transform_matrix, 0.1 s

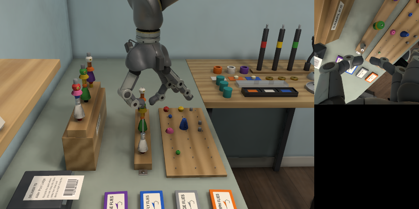R 611 132 162, 1 0 -100, -64 -77 0, 15, tips 0 -20 158, 30 120 161, 0 18 160, -30 121 160. Camera 370 827 538, 26 -85 -45, -95 -30 2
matrix: 0.771 -0.637 0.008 0.611 -0.637 -0.771 0.000 0.132 0.006 -0.005 -1.000 0.162; gripper: 0.015; thumb: 0.000 -0.020 0.158; index: 0.030 0.120 0.161; middle: 0.000 0.018 0.160; ring: -0.030 0.121 0.160

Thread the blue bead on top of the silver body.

matrix: 0.771 -0.637 0.002 0.609 -0.637 -0.771 0.000 0.087 0.001 -0.001 -1.000 0.182; thumb: 0.000 -0.021 0.158; index: 0.030 0.124 0.157; ring: -0.030 0.124 0.157
